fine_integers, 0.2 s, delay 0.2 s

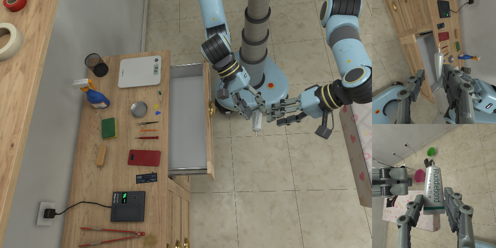R 626 -90 1121, 59 47 -66, 0 -82 -58, 39. L 665 -41 1148, 3 -74 -67, -26 -66 71, 36. Camera 950 -179 1878, -36 -16 -92, 0 99 -17
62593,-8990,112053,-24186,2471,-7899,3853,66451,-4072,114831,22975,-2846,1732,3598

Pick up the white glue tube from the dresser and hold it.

62569,-8540,112388,-24038,2351,-7928,3626,66440,-4158,114907,22997,-2897,1705,3597
